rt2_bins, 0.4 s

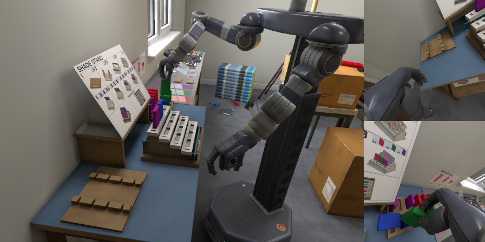R 467 -342 251, 3 -8 -100, 40 -91 9, 12, tips 15 32 124, 23 59 125, 7 59 125, -10 43 56, -22 41 51. L 503 328 182, 0 0 -100, -98 21 0, 58, tips 15 -10 124, 24 -84 126, 7 -83 126, -10 -40 66, -21 -39 60. Base. Camera 860 795 644, -35 -81 -47, -92 38 5

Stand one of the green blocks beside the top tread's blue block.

0 152 189 135 127 127 185 255 127 125 129 128 129 128 128 129 129 128 128 128 128 128 128 128 128 128 128 128 128 100 128 128 128 128 128 128 128 128 128 128 128 128 128 128 128 128 128 128
